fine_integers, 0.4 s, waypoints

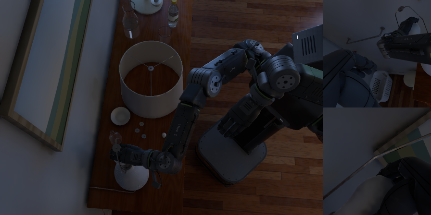R 713 -216 521, 16 -46 -88, 61 -66 45, 68, tips 13 -1 105, 18 80 105, 3 80 106, -10 80 102, -23 81 90. L 409 -44 761, 0 0 -100, -100 0 0, 81, tips 13 10 103, 18 -89 104, 3 -89 105, -11 -90 102, -24 -88 86. Camera 743 23 1554, -24 -27 -93, -76 65 1
71260,-21629,52109,24783,9052,-134,6822,1269,-77,10464,1778,8012,10498,335,7997,10552,-1046,7958,10226,-2331,8070,8952,40945,-4408,76104,22207,-22213,-32,8060,1263,1029,10332,1775,-8898,10427,330,-8947,10526,-1057,-9014,10209,-2367,-8785,8576

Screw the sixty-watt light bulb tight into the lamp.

70996,-21775,52063,22339,14159,1278,6803,1242,-11,10464,1778,8007,10498,343,7973,10552,-1041,7987,10223,-2326,8074,8961,40876,-4508,76118,22210,-22226,-13,8060,1263,1029,10332,1775,-8898,10427,330,-8947,10526,-1057,-9014,10208,-2367,-8785,8576
